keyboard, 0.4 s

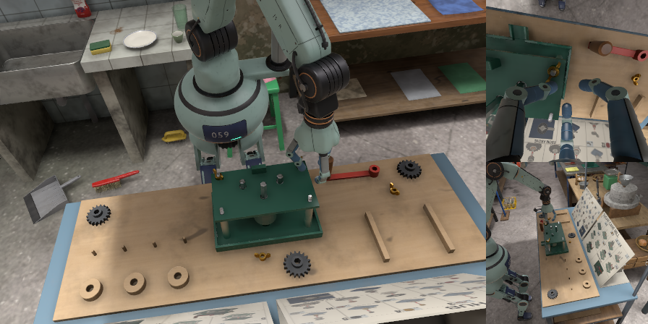R 118 644 559, 0 100 0, 96 0 -27, 41, tips 0 -26 145, 26 15 147, -26 15 147. Base. Camera 795, -6 74 67, 100 8 0

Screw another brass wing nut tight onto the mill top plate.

> a17 f1 w24 x17 thumb 0 11 1 index -12 -7 0 middle 11 -6 0
